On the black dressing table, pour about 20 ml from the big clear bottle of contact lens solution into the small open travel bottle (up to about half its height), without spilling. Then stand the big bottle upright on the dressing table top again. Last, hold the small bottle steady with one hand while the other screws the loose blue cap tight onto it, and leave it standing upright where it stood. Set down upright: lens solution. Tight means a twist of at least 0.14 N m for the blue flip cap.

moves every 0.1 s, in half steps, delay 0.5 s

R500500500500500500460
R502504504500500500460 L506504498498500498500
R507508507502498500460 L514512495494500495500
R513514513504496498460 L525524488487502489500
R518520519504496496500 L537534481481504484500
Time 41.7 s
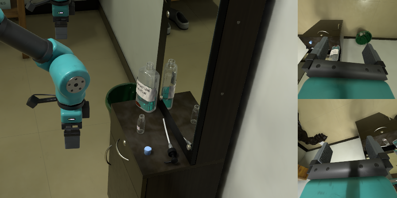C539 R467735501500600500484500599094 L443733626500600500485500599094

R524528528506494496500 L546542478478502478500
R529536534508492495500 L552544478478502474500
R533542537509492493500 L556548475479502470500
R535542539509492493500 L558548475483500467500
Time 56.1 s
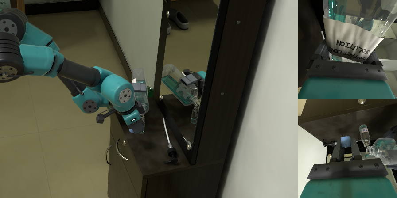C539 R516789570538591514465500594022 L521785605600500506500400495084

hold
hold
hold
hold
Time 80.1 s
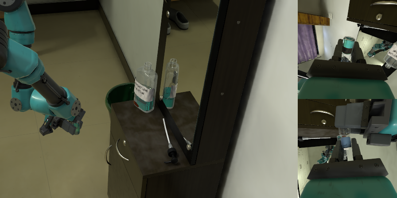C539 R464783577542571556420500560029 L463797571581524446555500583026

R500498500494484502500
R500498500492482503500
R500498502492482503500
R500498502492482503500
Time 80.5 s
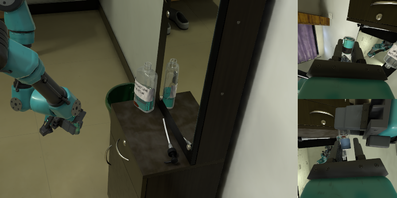C539 R463783577541571557419500559033 L463797571581525446555500583026

R498498502492482503500
R498498500492482503500
R498500500492482503500
R498500502492478503500
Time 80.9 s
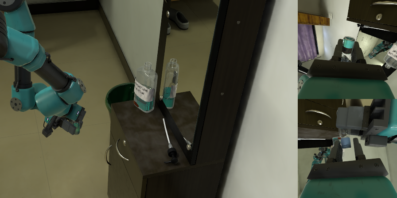C539 R463783577532574559412500548033 L463797571581525446555500583026

R496500500488468503500
R494500500482458501500
R494502500480454502500
R494502500478446502500
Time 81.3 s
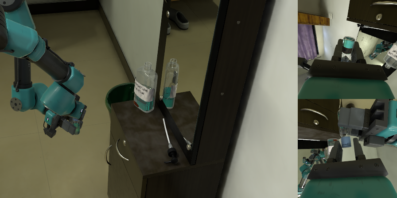C539 R463783577523578558407501536033 L463797571581525446555500583026

R494504497472428498500
R494504495467412491500
R495506492467408485500
R497504492468408479500
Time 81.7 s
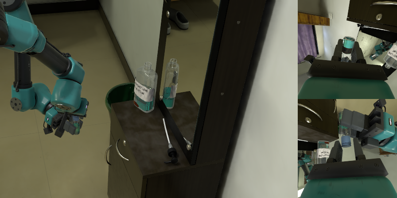C539 R462783577506584554400501510033 L463797571581525446555500583026

R501506492472406474500
R503506492480406474500
R503506494488406475500
R504504498492402479500
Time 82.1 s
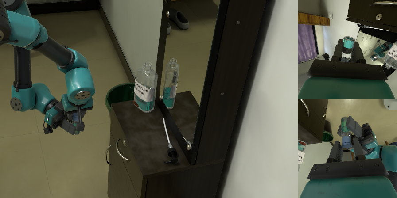C539 R460784576485594531411501454033 L463797571581525447555500583026

R502504500497402486500
R500504500500404494500
R500504500502404498500
R500502500502414500500
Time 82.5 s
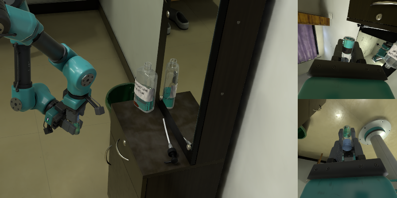C539 R461785574492600504462501407033 L463797571581525446555500583026

R500502498500438500500
R500500500500460500500
R500500500500480500500
R500500500
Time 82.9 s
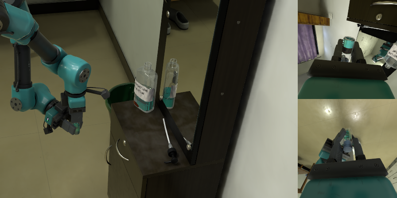C539 R461785574500600500536500407033 L463797571581525446555500583026

hold
hold
R500500500500500500493
R502500498
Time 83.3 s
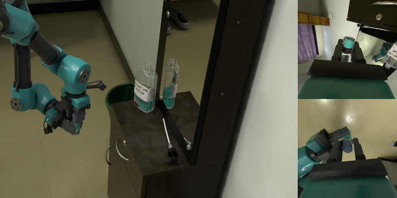C539 R461786574500600500571500429033 L463797571581525446555500583026

R502500498500500500493
R500500500500500500493
R500500500500500500493
hold
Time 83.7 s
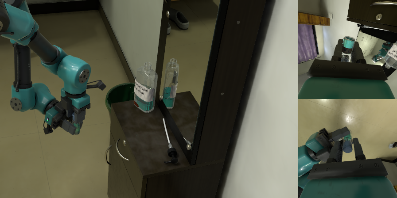C539 R461786574500600500571500430033 L463797571581525446555500583026

hold
R500500500500504500500
R500500500500524500500
R500500500500550500500
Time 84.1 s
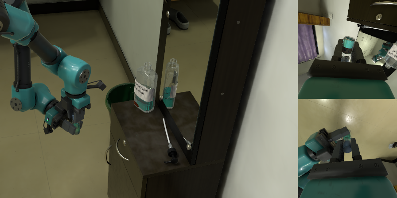C539 R461786573500600500572500430022 L463797571581525446555500583026

R500500500500576500500
R500500500500596500500
R500500500500604500500
R500500500500606500500
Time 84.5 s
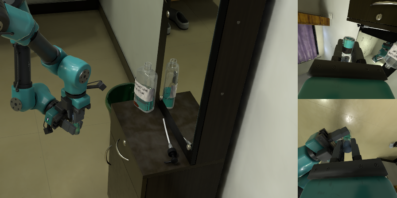C539 R462786573500600500569500428022 L463797571581525446555500583026

R500500500500604500500
R500500500500606500500
R500500500500606500500
R500500500500606500500
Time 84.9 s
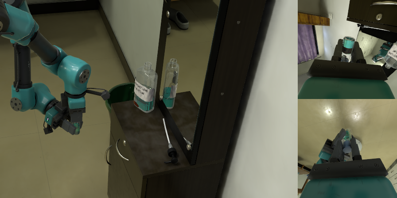C539 R461786573500600500515500401022 L463797571581525446555500583026

R500500500500604500500
R500500500500604500500
R500500500500606500500
R500500500500604500500
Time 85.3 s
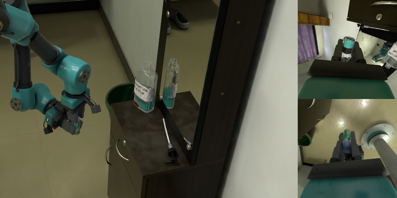C539 R461786573500600500432500427022 L463797571581525446555500583026

R500500500500606500500
R500500500500606500500
R500500500500606500500
R500500500500606500500
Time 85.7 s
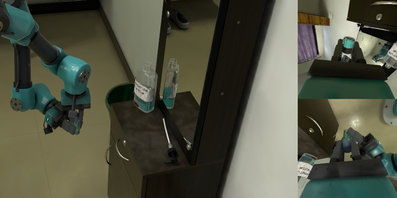C539 R461786573500600500400500498022 L463797571581525446555500583026

R500500500500604500500
R500500500500606500500
R500500500500606500500
R500500500500606500500
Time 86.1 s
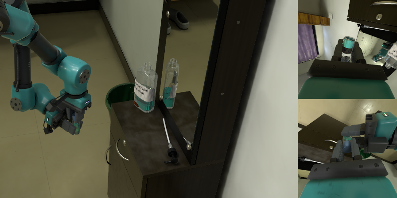C539 R461786573500600500423500563022 L463797571581525446555500583026

R500500500500606500500
R500500500500606500500
R500500500500606500500
R500500500500606500500
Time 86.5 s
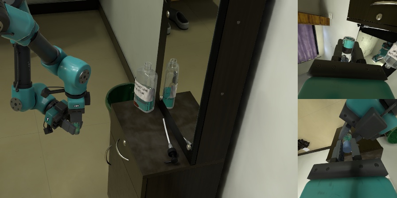C539 R461786573500600500501500600022 L463797571581525446555500583026

R500500500500600500500
R500500500500588500500
R500500500500578500500
R500500500500570500500
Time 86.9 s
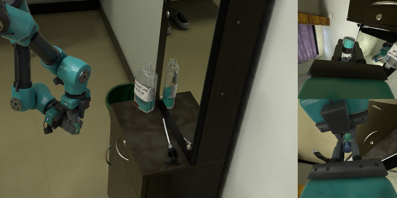C539 R461786573500600500572500569022 L463797571581525446555500583026

R500500500500560500500
R500500500500554500500
R500500500500544500500
R500500500500532500500
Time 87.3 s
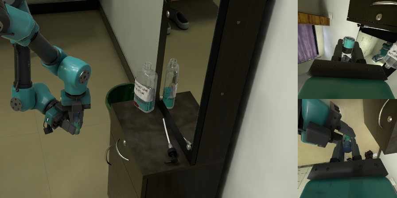C539 R462786573500600500599500514022 L463797571581525446555500583026

R500500500500518500500
hold
hold
R500498500500500500511
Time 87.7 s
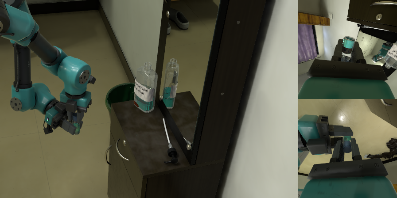C539 R462786573500600500594500467022 L463797571581525446555500583026

hold
hold
hold
R500502500500498500500
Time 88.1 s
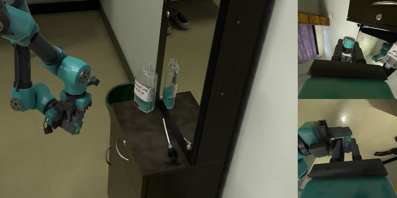C539 R461786573500600500591500459022 L463797571581525446555500583026

R500502500500494500500
R500500500500484500500
R500498500500460500500
R500500500500436500500
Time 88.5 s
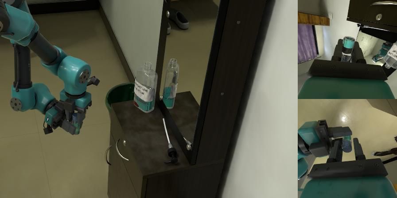C539 R462786573500600500591500459033 L463797571581525446555500583026

R500500500500418500500
R500500500500406500500
R500500500500402500500
R500500500500402500500
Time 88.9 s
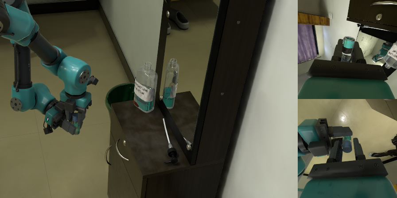C539 R462786573500600500597500474033 L463797571581525446555500583026

R500500500500402500500
R500500500500402500500
R500500500500402500500
R500500500500402500500
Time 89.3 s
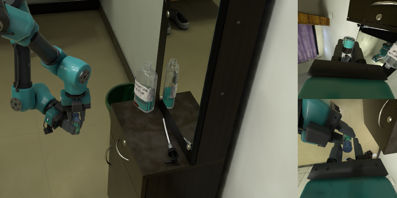C539 R462786573500600500595500532033 L463797571581525446555500583026

R500500500500402500500
R500500500500402500500
R500500500500404500500
R500500500500412500500
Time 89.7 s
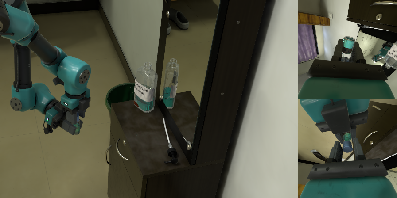C539 R461786573500600500548500587033 L463797571581525446555500583026

R500500500500430500500
R500500500500454500500
R500500500500476500500
hold
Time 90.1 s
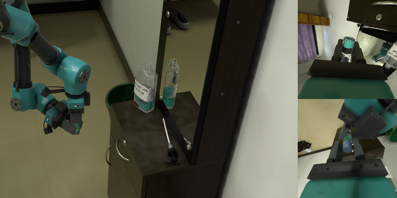C539 R461786573500600500477500597033 L463797571581525446555500583026

R500500500500498500500
hold
hold
R500500500500500500493
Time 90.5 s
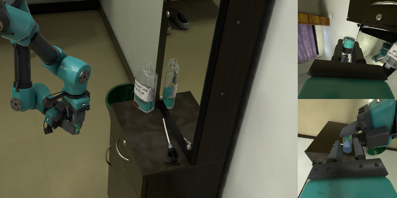C539 R461786573500600500436500577033 L463797571581525446555500583026

hold
hold
R500500500500502500493
hold
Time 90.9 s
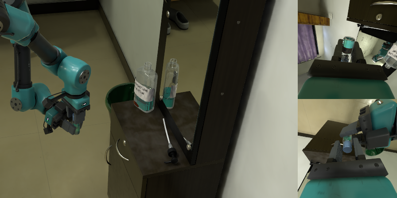C539 R461786573500600500434500575033 L463797571581525446555500583026

R500500500500500500493
hold
hold
hold
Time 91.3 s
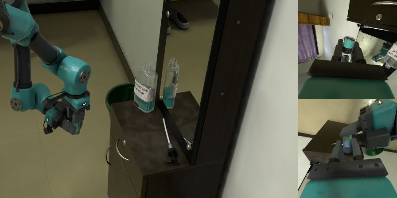C539 R461786573500600500434500575022 L463797571581525446555500583026

hold
hold
hold
hold
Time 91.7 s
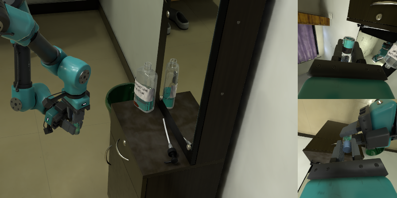C539 R461786573500600500435500576022 L463797571581525446555500583026

hold
R500500500500504500500
R500500500500524500500
R500500500500548500500
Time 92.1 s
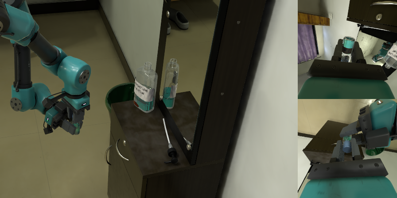C539 R461786573500600500435500576022 L463797571581525446555500583026

R500500500500574500500
R500500500500596500500
R500500500500602500500
R500500500500604500500
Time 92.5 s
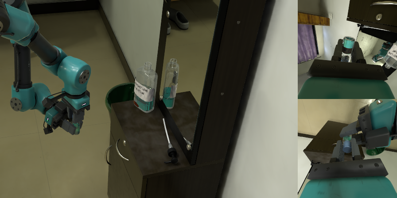C539 R461786573500600500437500578022 L463797571581525446555500583026

R500500500500606500500
R500500500500604500500
R500500500500604500500
R500500500500606500500
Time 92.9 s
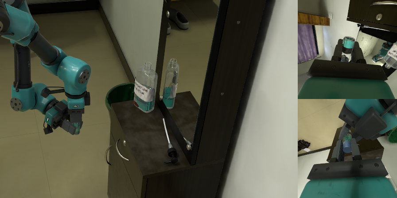C539 R461786573500600500493500600022 L463797571581525446555500583026

R500500500500598500500
R500500500500588500504
R500500500500578500500
R500500500500572500500
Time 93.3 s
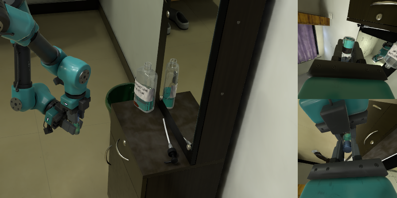C539 R461786573500600500573500568022 L463797571581525446555500583026

R500500500500564500500 L500500500500496500500
R500500500500554500500
R500500500500544500500
R500500500500536500500
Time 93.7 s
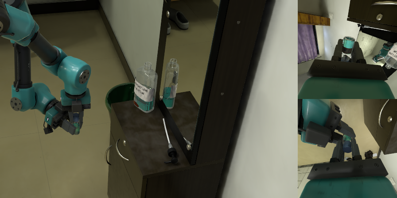C539 R461786573500600500599500515022 L463797571580525446556500583026

R500500500500522500504
hold
hold
hold
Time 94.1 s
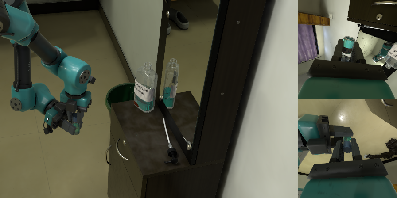C539 R461786573500600500596500471023 L463797571581525446555500583026

hold
R500500500502502500513
hold
hold
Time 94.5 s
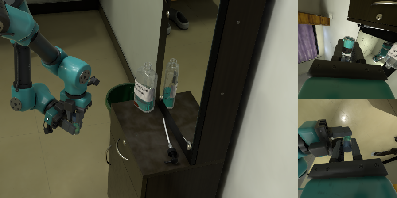C539 R461786573500600500592500460023 L463797571581524446556500583026

hold
hold
R500498500
R500492500
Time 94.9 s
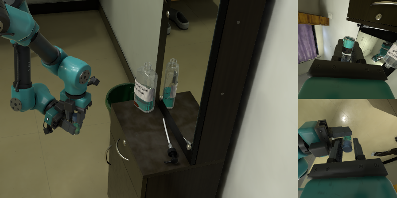C539 R461786573499600500591501459036 L463797571581525447555500584026

R500480500
R500468494498498500500 L504500502
R501458484498494500500 L508500503500498500500
R499452468500488500500 L523502506500494500500
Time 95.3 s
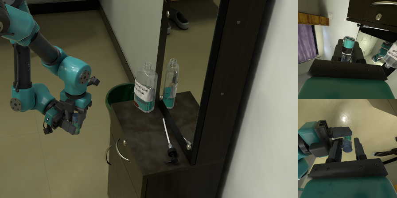C539 R461786573500600501591501459036 L463797571581525447555500584026

R500452452500482500500 L545502510500486500500
R499456442500478500500 L565504515500480500500
R499458440500476500500 L584504519500474500500
R498466448500480500500 L592504521500470500500
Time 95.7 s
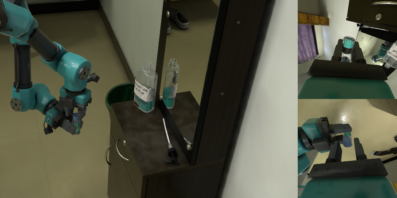C539 R461781572500600500592500460036 L464797571581525447554500584026

R499476464500486500500 L594504522500470500500
R500486480500492500500 L594504524502470500500
R499496492 L594504522502468502500
L594504520500468502500
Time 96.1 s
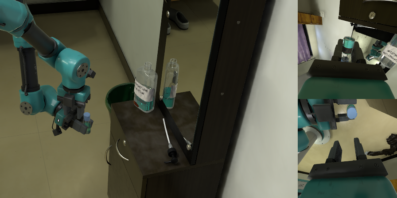C539 R461771562500600500596500474036 L475798574587524456545500589026

L592504522500470500500
L582506521500474500500
L572508516500476500500
L551510512500482500500
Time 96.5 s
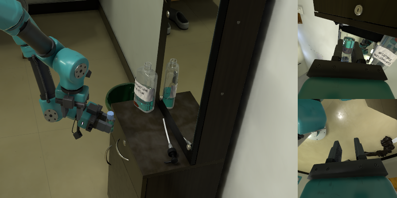C539 R461766555500600500598500483036 L496799579594524477524500597026

L531514506
L516514503
L508512501500498500500
hold
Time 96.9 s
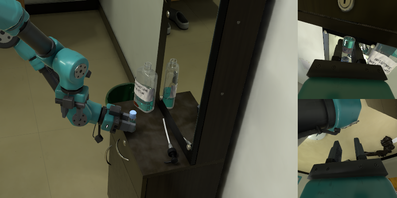C539 R461766555500600500598500483036 L515800584597524497503500600026

L500504498
hold
hold
L500502500500500500528
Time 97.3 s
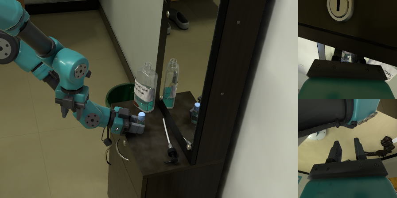C539 R461766555500600500598500483036 L521803585597524502498500600026

hold
hold
hold
hold
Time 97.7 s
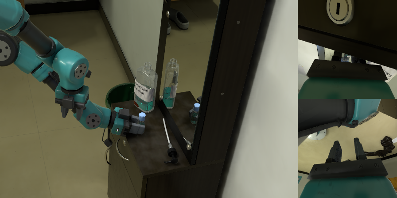C539 R461766555500600500598500483036 L521804585597524503497500600026

hold
hold
L498500500
L494498500
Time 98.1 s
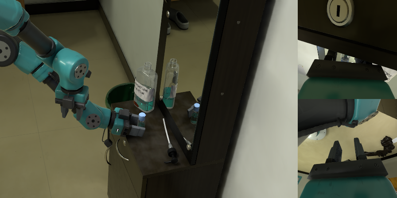C539 R461766555500600500598500483036 L521804585597524503497500600051

L484496499
L472492498
L454486498
L440480499
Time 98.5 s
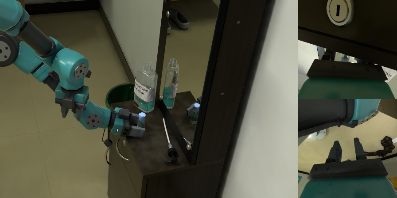C539 R461766555500600500598500483036 L521804585597524503497500600054

L432474500
L432472500
L444476499
L464484499
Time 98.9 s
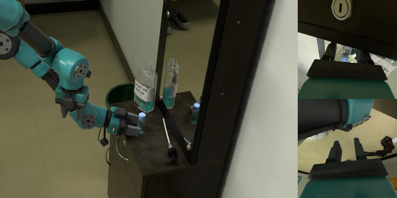C539 R461766555500600500598500483036 L516802585597524503497500600054

L482492499
hold
hold
hold
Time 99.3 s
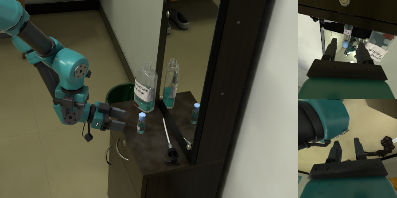C539 R461766555500600500598500483036 L502797584597524503497500600054

hold
hold
hold
hold
